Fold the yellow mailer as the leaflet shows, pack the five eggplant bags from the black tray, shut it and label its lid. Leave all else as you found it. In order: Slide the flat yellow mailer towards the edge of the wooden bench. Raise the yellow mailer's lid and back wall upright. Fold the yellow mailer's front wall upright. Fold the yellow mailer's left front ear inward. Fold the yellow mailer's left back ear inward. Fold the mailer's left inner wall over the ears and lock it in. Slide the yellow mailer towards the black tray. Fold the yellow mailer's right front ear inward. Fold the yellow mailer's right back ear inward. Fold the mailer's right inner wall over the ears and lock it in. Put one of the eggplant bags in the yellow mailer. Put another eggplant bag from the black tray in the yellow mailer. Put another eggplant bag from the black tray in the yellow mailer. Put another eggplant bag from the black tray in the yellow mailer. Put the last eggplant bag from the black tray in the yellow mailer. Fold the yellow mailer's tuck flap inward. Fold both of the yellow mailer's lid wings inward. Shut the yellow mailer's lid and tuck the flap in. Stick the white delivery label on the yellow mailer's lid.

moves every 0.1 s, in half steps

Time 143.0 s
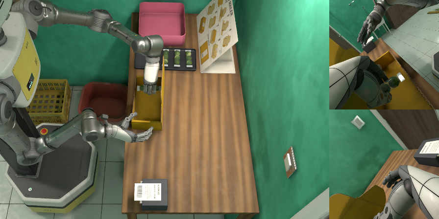C559 R489858447564522574569526432079t511503634i525598636m507598636r488599631e362884422 L494878506500600502505498600026t515471634i525429635m506429635r489430631e432843582

Lt497490498
Lt497490498
Lt497490497r500501500
Lt497490497
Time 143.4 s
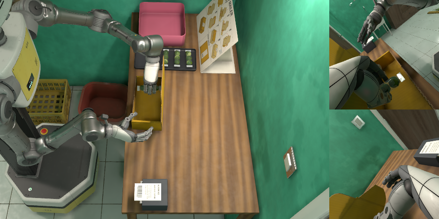C559 R489858447564522574569526432079t511503634i525598636m507598636r488599631e362884421 L495878506500600502505498600026t515471634i525429635m506429635r488430631e431843582

R498498499 Lt497490497i500505499
Lt496490498m500502499
Lt496490498
Lt496490498
